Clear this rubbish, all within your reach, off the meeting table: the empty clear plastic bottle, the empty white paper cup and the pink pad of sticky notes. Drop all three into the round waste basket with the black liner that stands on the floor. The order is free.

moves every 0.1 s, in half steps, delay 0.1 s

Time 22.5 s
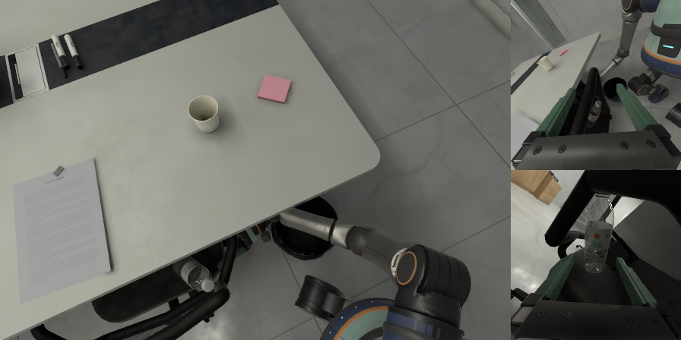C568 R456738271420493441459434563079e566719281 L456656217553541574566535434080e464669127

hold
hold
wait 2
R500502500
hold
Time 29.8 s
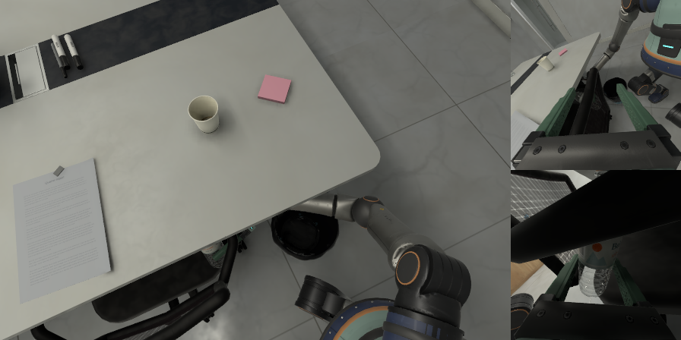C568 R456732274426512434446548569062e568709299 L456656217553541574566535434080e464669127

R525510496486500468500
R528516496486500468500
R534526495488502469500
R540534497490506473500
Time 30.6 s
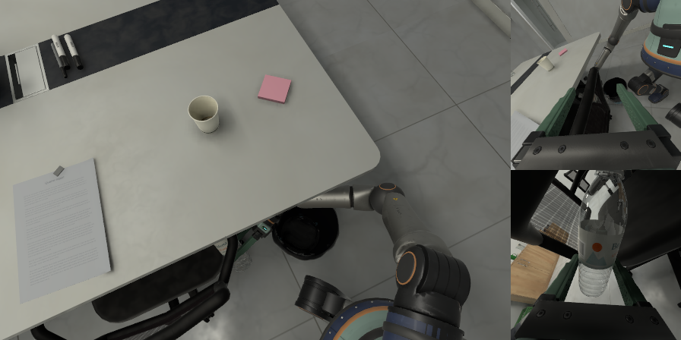C568 R471743273429530436476575562062e580703306 L456656217553541574566535434080e464669127

R555552523512520501500e567504479
R561552532516524502500
R567552537520526502500
R565546537523526502500
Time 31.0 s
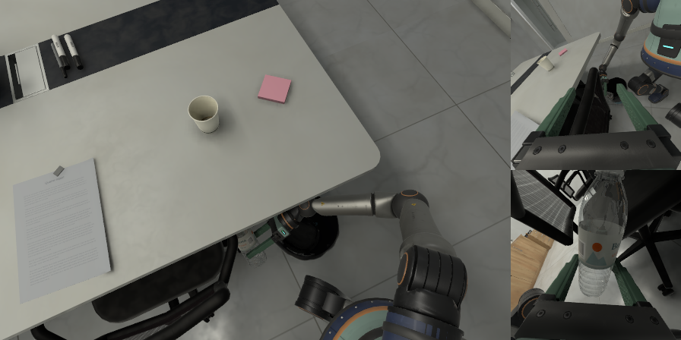C568 R484755279420535452486568572062e594704301 L456656217553541574566535434080e464670127

R563544539524526500500
R562542540523526499500
R562540540521526498500
R563540539522526496500
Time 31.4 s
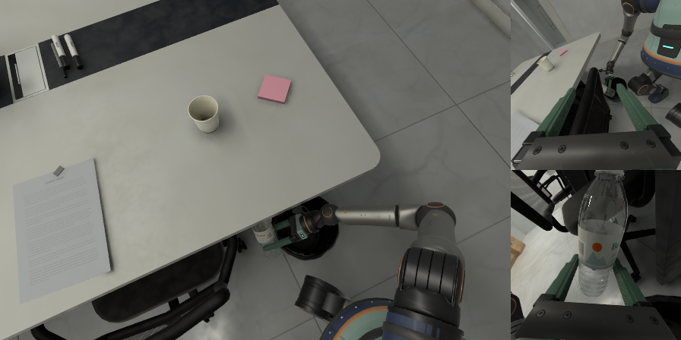C568 R498764288412541475502554584062e609703293 L456656217553541574566535434080e464670127

R562538537521526495500
R563538536520526492500
R566538535521526491500
R566538535520528492500
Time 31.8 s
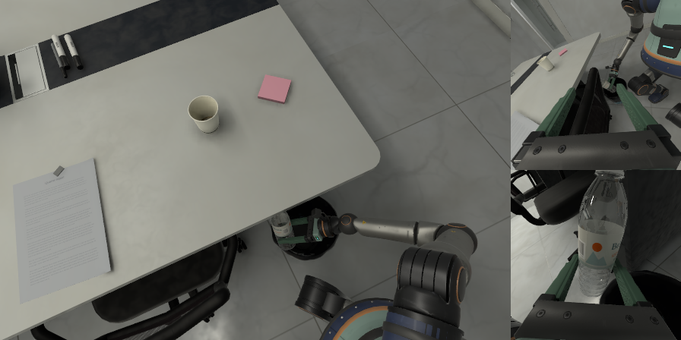C568 R511772296412548500521539589062e619704279 L456656217553541574566535434080e464670127

R567540537517528490500
R565538533517528487500
R565536533518528486500
R565534530515526486500
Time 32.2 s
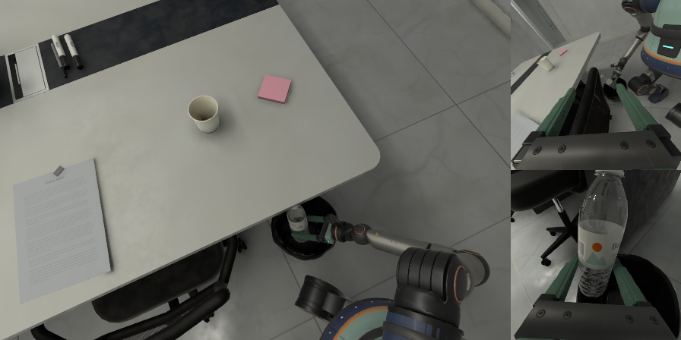C568 R526780304419553525542525587062e623705262 L456656217553541574566535434080e464670127

R556530525511522488500
R540522519507516490500
R520512510504510495500
R508504503501504498500
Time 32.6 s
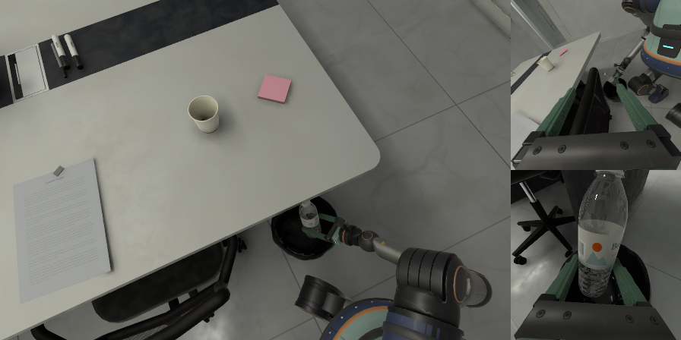C568 R536786309428557540556514582062e622707251 L456656217553541574566535434080e464670127

hold
hold
R498498499
hold
R500500500500500500518
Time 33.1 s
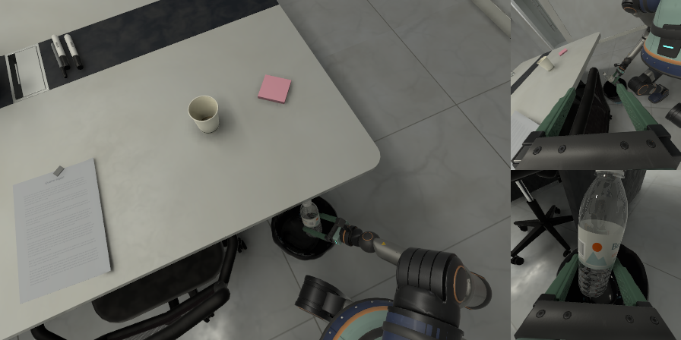C568 R537786309428557541557514581062e622707250 L456656217553541574566535434080e464670127

hold
hold
hold
hold
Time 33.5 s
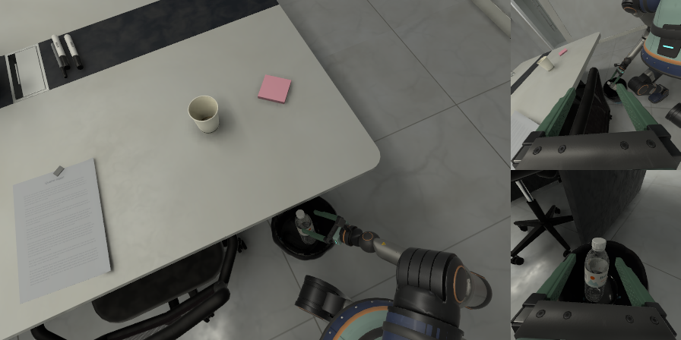C568 R537786309428557541557514581077e622707250 L456656217553541574566535434080e464670127

hold
hold
hold
hold
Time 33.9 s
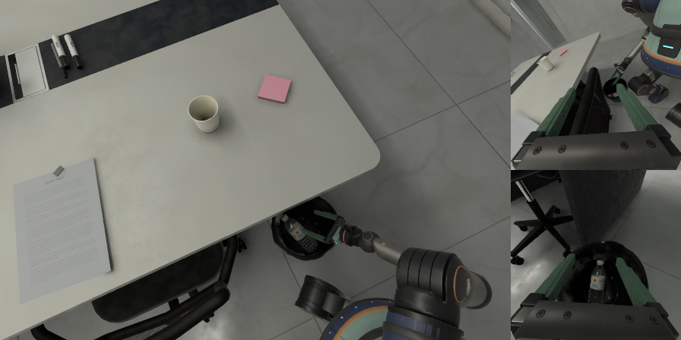C568 R537786309428557541557514581080e622707250 L456656217553541574566535434080e464670127

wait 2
R500498500 L500498500
R500490500e500490503 L500490500e500490500
R500480500e499480502 L500480500e500480500
R500472500e498470499 L500472500e501470498
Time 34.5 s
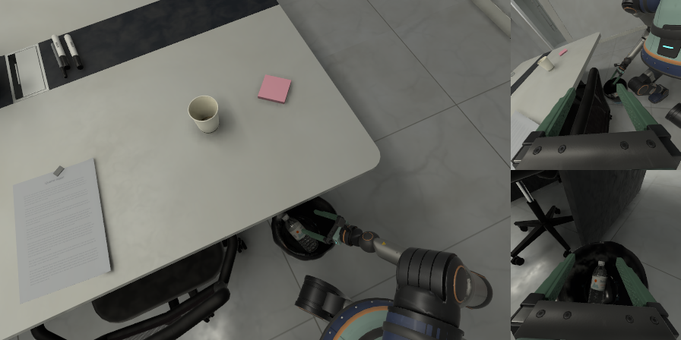C568 R537785309428557541557514581080e622706250 L456656217553541574566535434080e464669127

R500464500e500464500 L500464500e500462500
R500454500e505456506 L500454500e499458502
R500448500e510450510 L500450500e498454503
R500452500e507454507 L500452500e499456502
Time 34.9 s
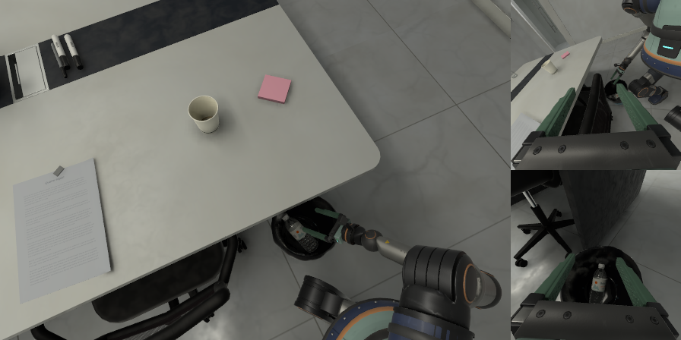C568 R537777309428557541557514581080e623698251 L456647217553541574566535434080e464661127

R500458500e502458501 L500456500e500458500
R500460500e498460499 L500460500e500460500
R500460500e498460499 L500460500e500460500
R499462502e497462498 L500462500e501460498
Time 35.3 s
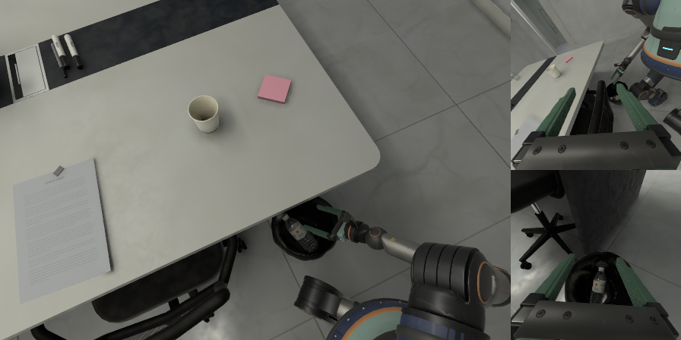C568 R537767309428557541557514581080e624688252 L456637217553541574566535434080e464651127

R500460500e498460499 L500458500e500458500
R500460500e498460499 L500460500e500460500
R498458499e500458500 L500460500e500460500
R500458500e500458500 L500460500e500458500
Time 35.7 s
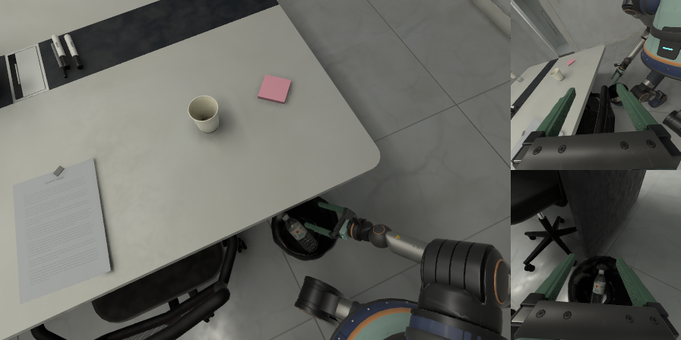C568 R537758309428557541557514581080e624679252 L456628217553541574566535434080e464642127

R500456500e500458500 L500458500e500458500
R500456500e500458500 L500456500e500456500
R500458500e500460500 L500458500e500458500
R500460500e500460500 L500460500e500460500
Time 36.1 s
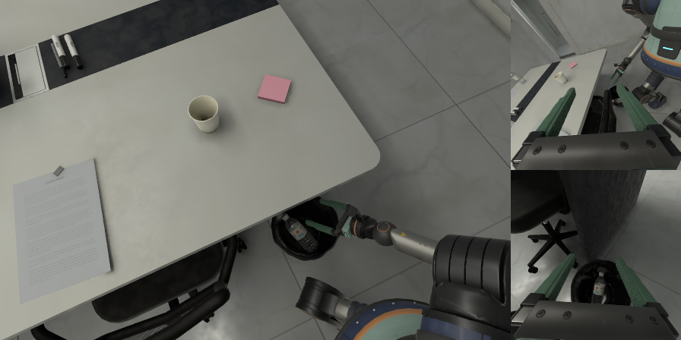C568 R537749309428557541557514581080e624670252 L456619217553541574566535434080e464633127

R500462500e498462499 L500462500e500460500
R500464500e497464498 L500464500e500462500
R500462500e497462498 L500462500e500460500
R500458500e500458500 L500458500e500458500
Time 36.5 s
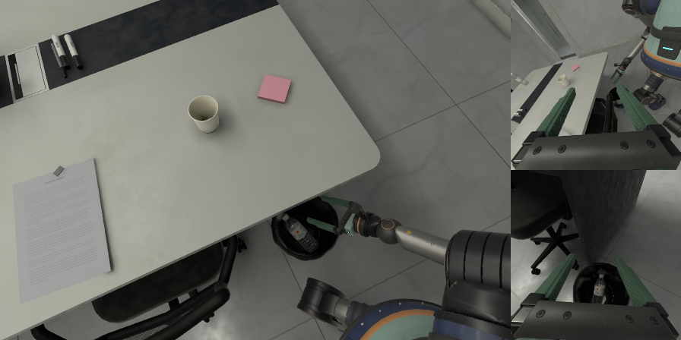C568 R537741309428557541557514581080e624661252 L456612217553541574566535434080e464624127

R500458500e500458500 L500458500e500458500
R500464500e497462498 L500462500e500462500
R500470500e490468490 L500470500e502464497
R500480500e488478489 L500480500e502474497
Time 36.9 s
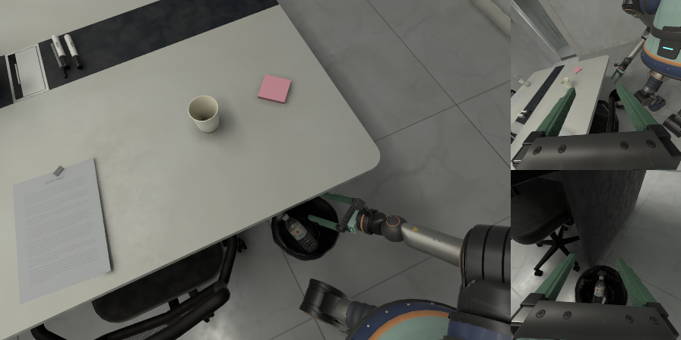C568 R537731309428557541557514581080e623652252 L456602217553541574566535434080e464615127

R500488500e496488495 L500490500
Re500496500
hold
hold
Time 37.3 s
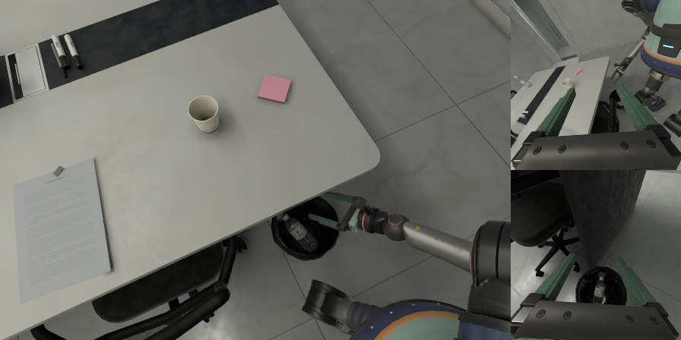C568 R536729309428557541557514581080e622649250 L456599217553541574566535434080e464612126

R504498501 L500498500
R526492499501498498500
R552484496500496497500
R579478500501492496500
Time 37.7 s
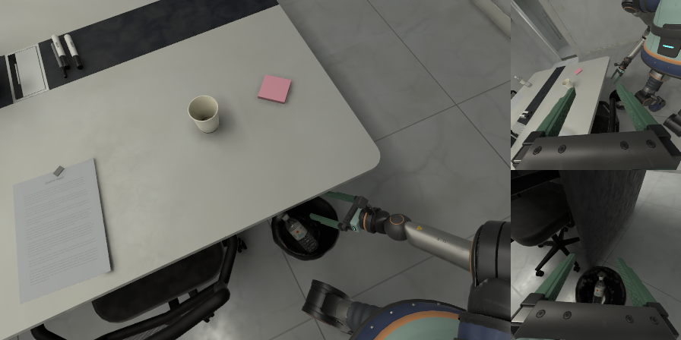C568 R539728309428557540556513581080e623648249 L456599217553541574566535434080e464612127

R593472508502488494500
R596468518501486491500
R595464529503482490500
R587462541503482490500
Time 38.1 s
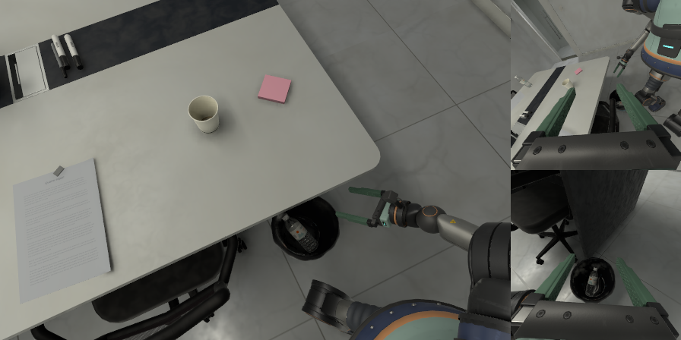C568 R558722310428560535551510586080e632638247 L456599217553541574566535434080e464612127

R580460550503482490500
R571454562501482491500e522464541
R561448566501484491500e511480533
R551442569501486488500e504488528
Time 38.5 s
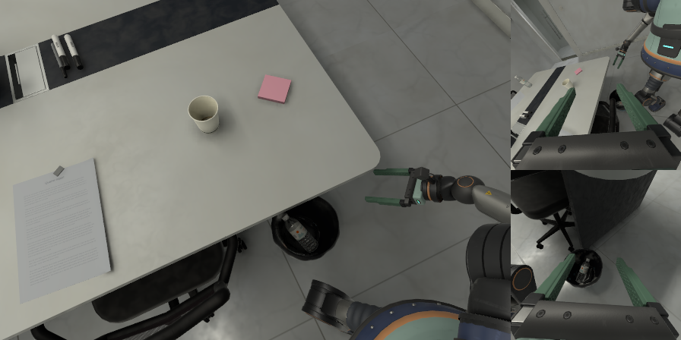C568 R575714321429565526538505592080e638629255 L456599217553541574566535434080e464612127

R542436572501488488500e501494533
R528430570500492490500e499498536
R515424568497494490500e496500536
R501418567497494490500e491506540
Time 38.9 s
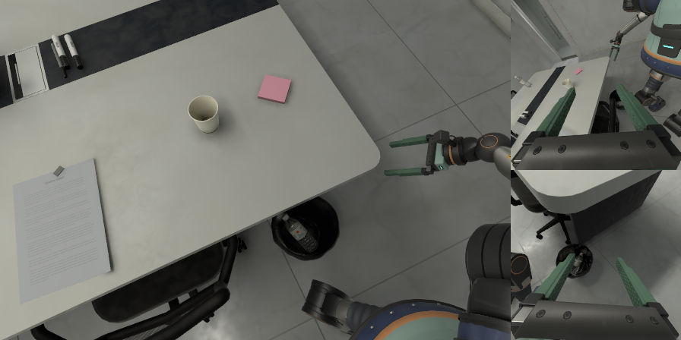C568 R584702334432570520530502595080e639627262 L456599217553541574566535434080e464612127

R487420565499496492500e484512545
R468424561500498493500e478520548
R454428560e468526554
R440438555e458534558
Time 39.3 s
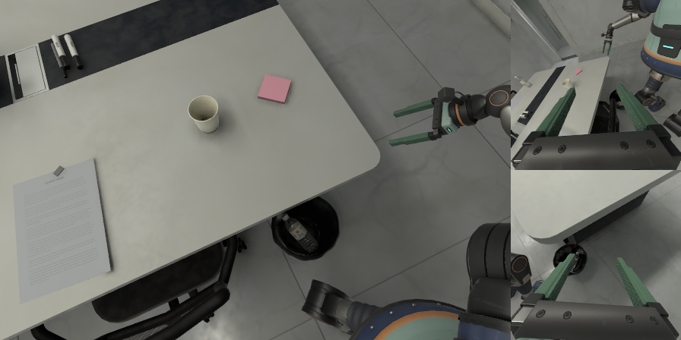C568 R583685349436575517527502596080e635629272 L456599217553541574566535434080e464612127

R428448552e455526562
R416458548500502500500e461510563
R408470542
R401480537502500501500
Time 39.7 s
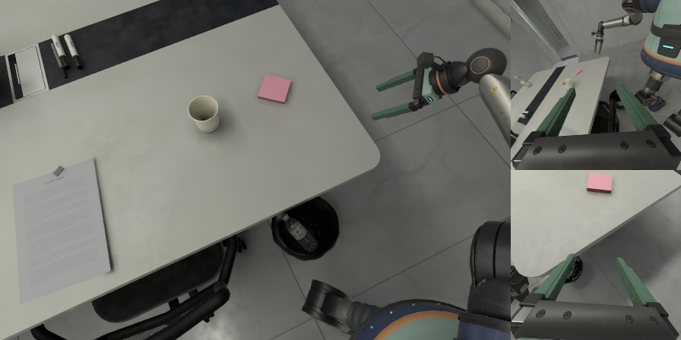C568 R567671362437576517527501596080e627634285 L456599217553541574566535434080e464612127

R399486533503500502500
R399492530502502504500e464484553
R400496526
R396500524
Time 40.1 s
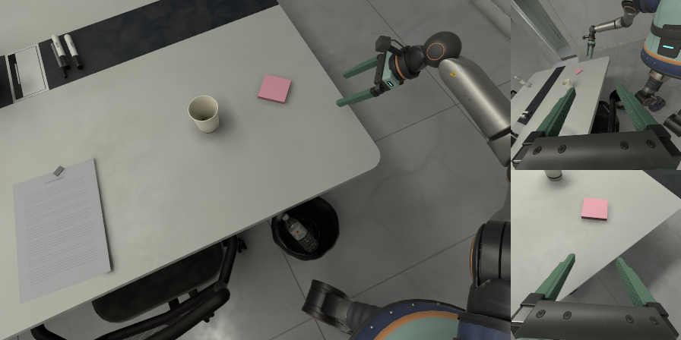C568 R545668369436575517527501596080e619632298 L456599217553541574566535434080e464612127

R396502521502500501500
R394506520
R402508520502502501500
R417508516
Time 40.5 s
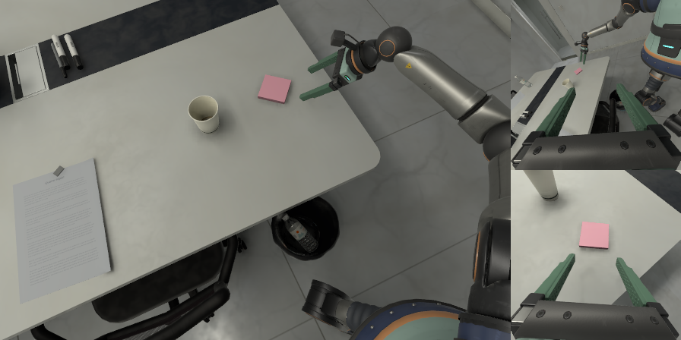C568 R522669374436575518527501596080e608627310 L456599217553541574566535434080e464612126

R437508511
R466506505500500500500
hold
hold
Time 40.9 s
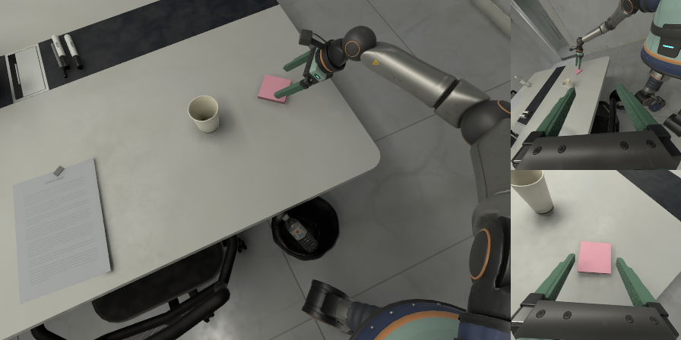C568 R508670377436575518528501596080e598623317 L456599217553541574566535434080e464612126

hold
R492516501502498501500
R484530505
R486532505
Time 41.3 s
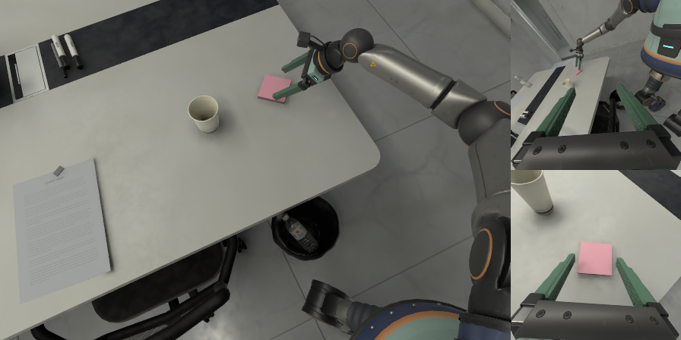C568 R507673377436574518527500596080e598624317 L456599217553541574566535434080e464612126

R492528501
R497524500
R500522500
R500512500
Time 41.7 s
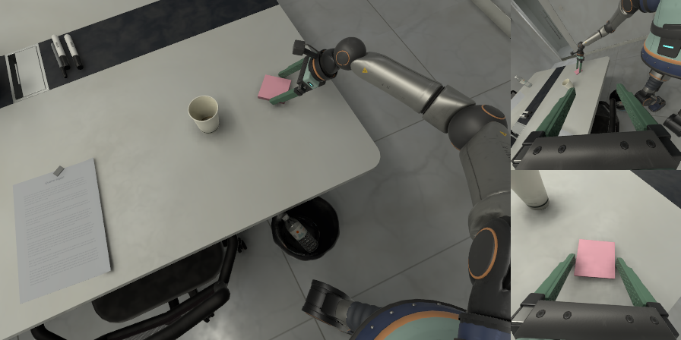C568 R505678377436574518527500596080e595627316 L456599217553541574566535434080e464612127

hold
hold
R500506500500500497491
hold
hold
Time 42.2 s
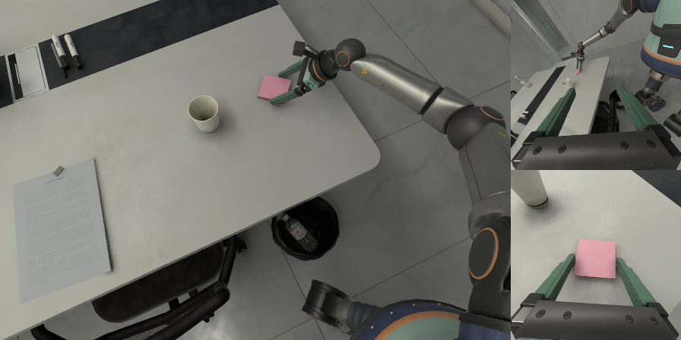C568 R505679377435574518527500596079e594627316 L456599217553541574566535434080e464612127

hold
R501502498
R500486483501496498493
R497466460503490500504
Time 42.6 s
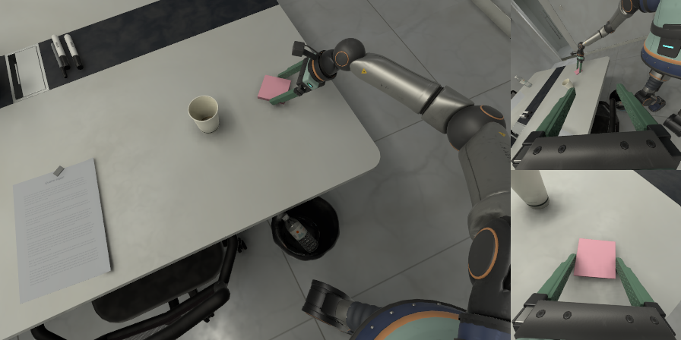C568 R505679377436574518527500596075e594627316 L456599217553541574566535434080e464612127

R490454431503480500500e535488493
R489458406504472498500e535494489
R489468393504466498500
R491476387504462498500
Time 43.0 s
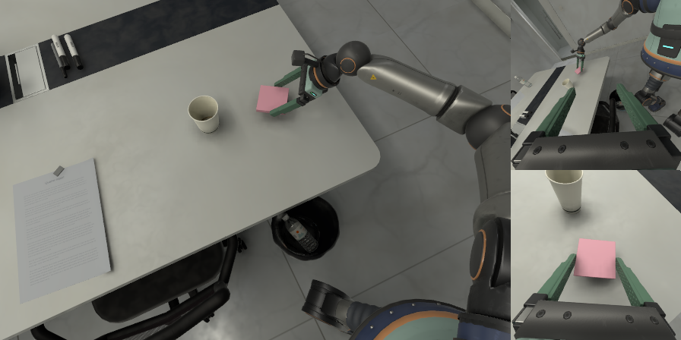C568 R504670360434575510511497599075e601625315 L456599217553541574566535434080e464612127

R492484388504464498500
R495488388504464501500
R497490384504462501500
R498494383504462501500
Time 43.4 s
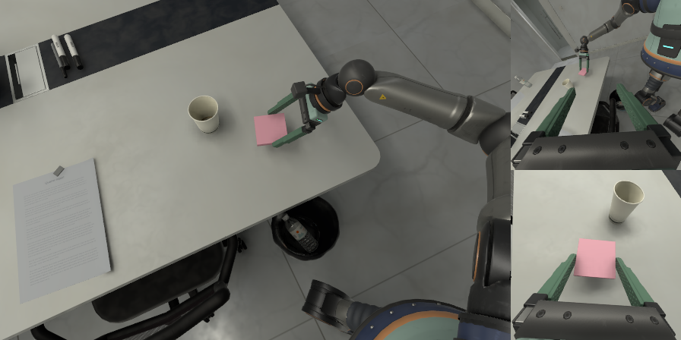C568 R503667339434575497487493599075e607625312 L456599217553541574566535434080e464612127

R501498387504464501500
R503500386505464504500
R506504386504462505500
R508508387504464505500
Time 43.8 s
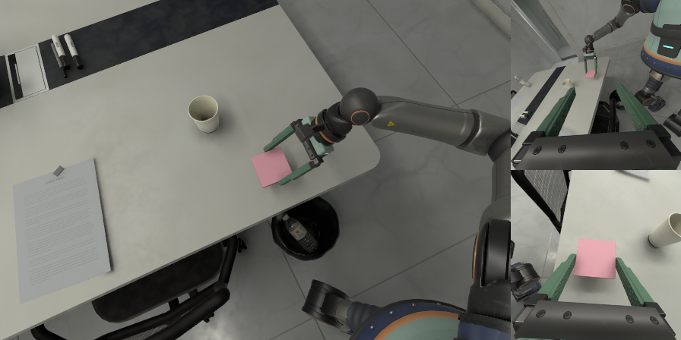C568 R503666314436575482461489591075e610627308 L456599217553541574566535434080e464612127

R511514387503464507500
R515518387503466507500
R520528391503470507500
R523540400501476508500
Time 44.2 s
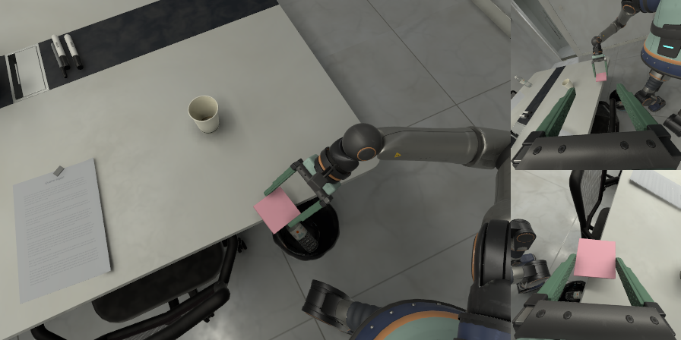C568 R506668289439572467439484578075e613629305 L456599217553541574566535434080e464612127

R531558413503486507500
R535572434502498504500
R538584461502514501500
R541596485501526498500
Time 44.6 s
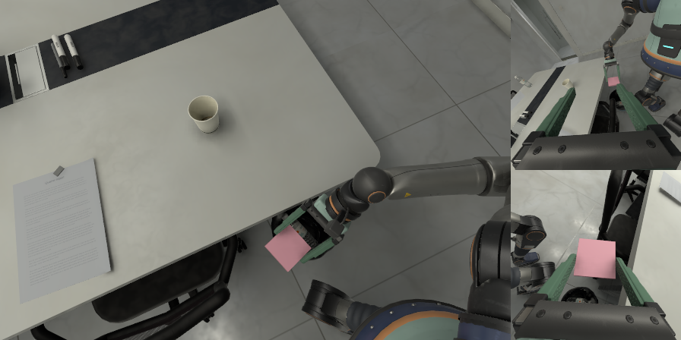C568 R513682269439570463433479572075e619633296 L456599217553541574566535434080e464612127

R540594507502532497500
R535586523501536496500
R534582535501538496500
R533578539501538496500
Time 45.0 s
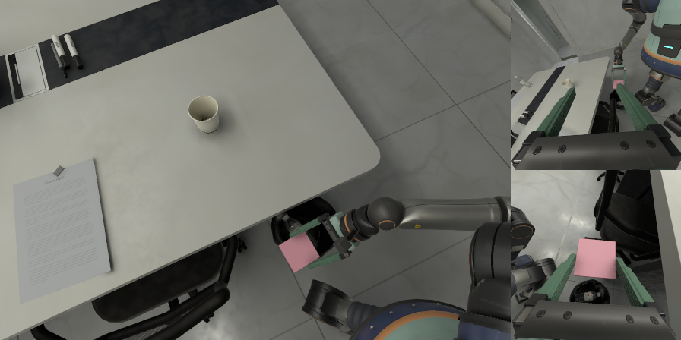C568 R519699271433571477450480584075e628638278 L456599217553541574566535434080e464612127

R530572544499536494500
R529572548499538494500
R528570553501538496500
R530570554501538496500
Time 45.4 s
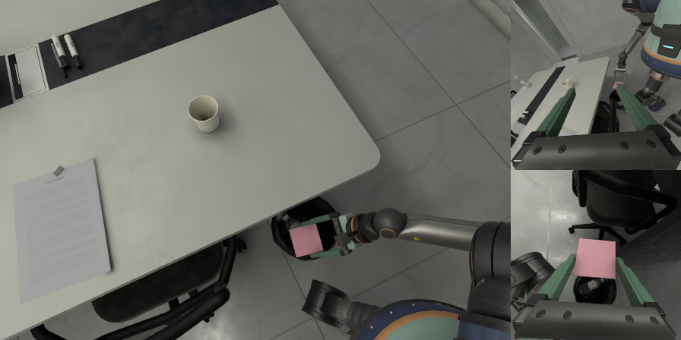C568 R527717281432574499478482596075e628642264 L456599217553541574566535434080e464612127

R529570558498538496500
R530572564498538496500
R530574568499536494500
R530578571498534496500
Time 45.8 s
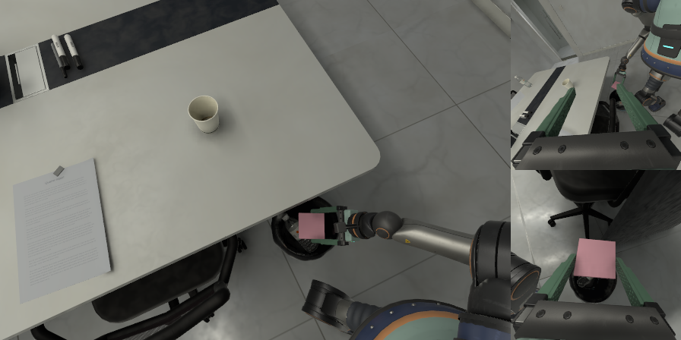C568 R533733295437576516505483598075e623648256 L456599217553541574566535434080e464612127

R529576573500528497500
R527574572500522497500
R520562561500514497500
R515546548501508498500
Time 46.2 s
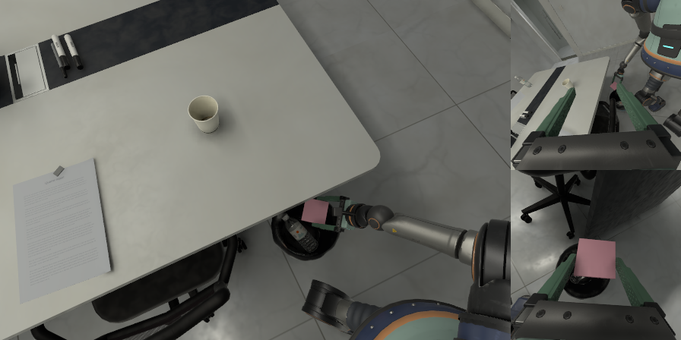C568 R539750310443577527523484596075e615654261 L456599217553541574566535434080e464612127

R510524527
R507508510
hold
hold
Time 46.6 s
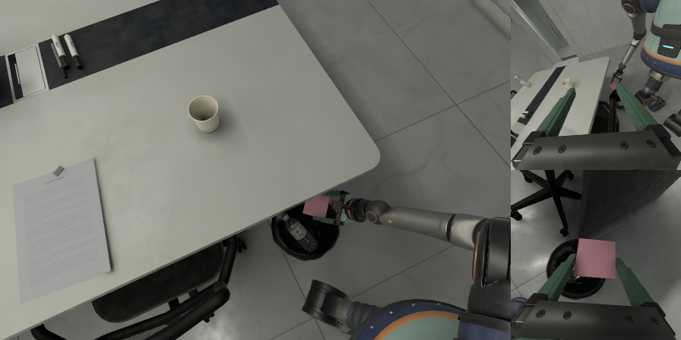C568 R540755315444578529525483595075e612654271 L456599217553541574566535434080e464612127

R498500499500500500510
hold
hold
hold
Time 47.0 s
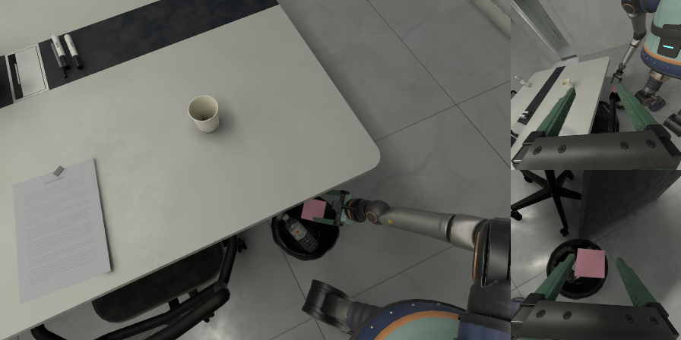C568 R540755315444578529525483595080e612654271 L456599217553541574566535434080e464612127

R498496496
R491482479499498502500
R485464459499494502500
R477446444500486503500
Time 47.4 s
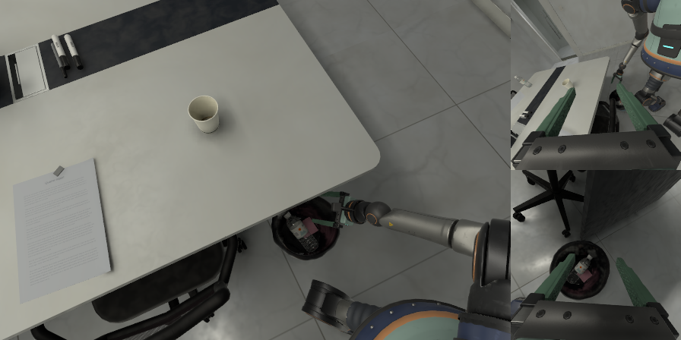C568 R539753313443577528525484595080e613655268 L456599217553541574566535434080e464612127

R468434432500478503500
R461428425502470504500
R458428425502466504500
R454428424502464504500
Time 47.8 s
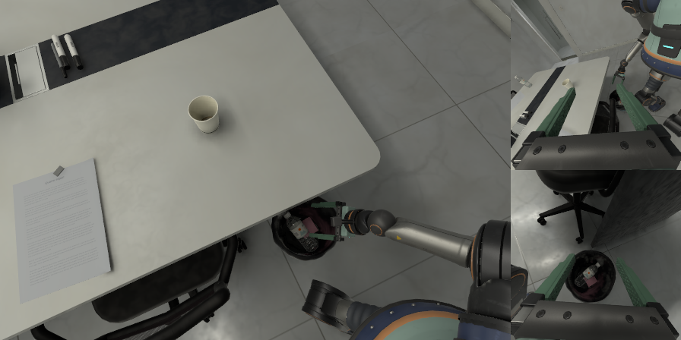C568 R533739299438576520510483598080e619652256 L456599217553541574566535434080e464612127

R452428426500466503500e520482510
R451426428500466503500e512488514
R450426429499466502500
R449428434500468500500
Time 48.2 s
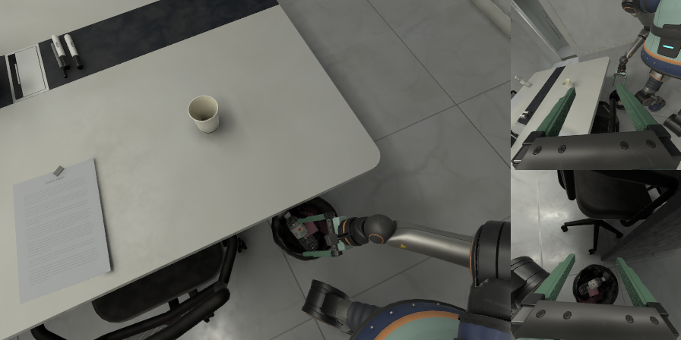C568 R522721281433574502482482597080e623648257 L456599217553541574566535434080e464612127

R447426437502468501500
R446424441502470501500
R444422445499472502500
R441418452499472502500
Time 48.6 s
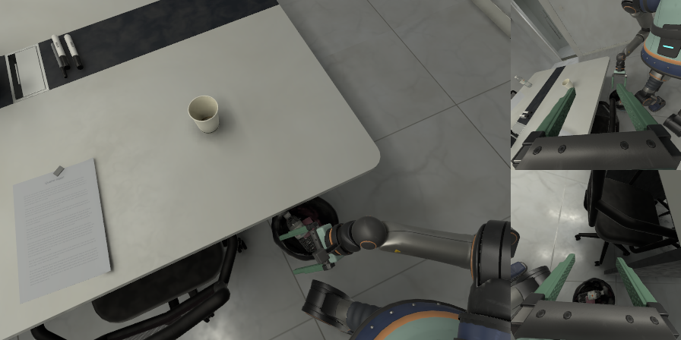C568 R511704268434574487461480590080e620651260 L456599217553541574566535434080e464612127

R441418462499474502500
R440416474499478502500
R439414488497484500500
R442414512497496500500
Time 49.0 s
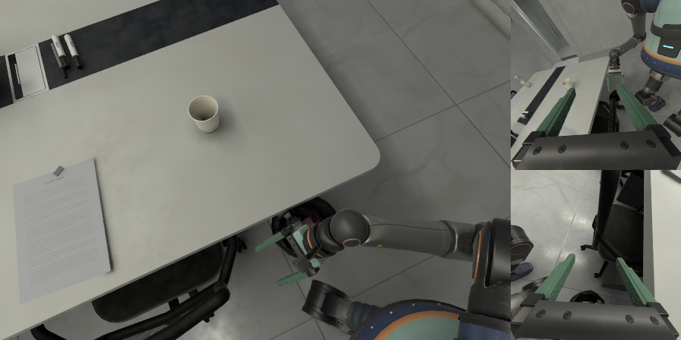C568 R498686260437573475445480581080e607657269 L456599217553541574566535434080e464612127

R445418534496506499500e406520538
R451426558494518498500e412514533
R459436577494528495500e425504532
R468442588494534495500e436496530
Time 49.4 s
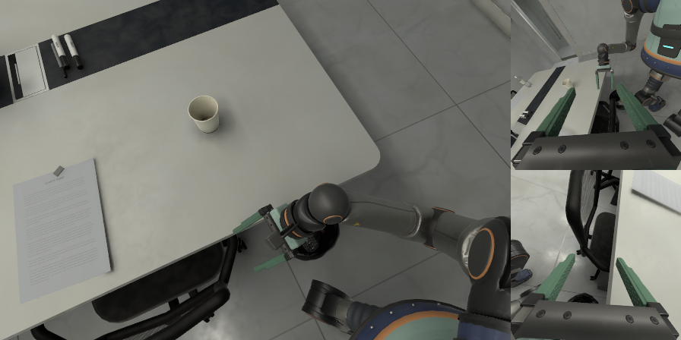C568 R486669269436574478451484586080e588662278 L456599217553541574566535434080e464612127

R475450593494536498500e448494527
R480460592494536498500e458494524
R482464596494538498500e460490525
R486470594494538498500e465488524
